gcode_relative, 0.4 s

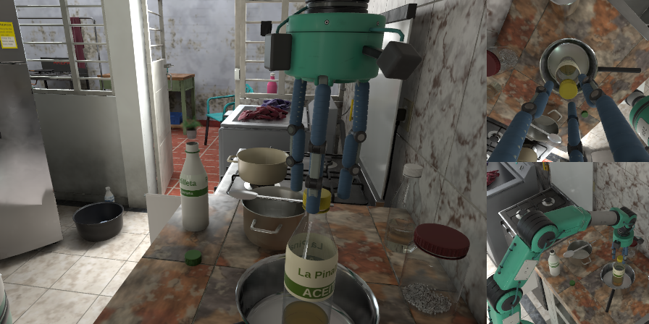R 541 -469 250, 0 0 -100, -83 -55 0, 54. Camera 244 -719 423, 55 76 -34, 81 -58 1

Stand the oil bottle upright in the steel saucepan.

G91 G1 X0.1 Y-0.1 Z14.5 A-0.2 B-0.1 C0.0 S72.1
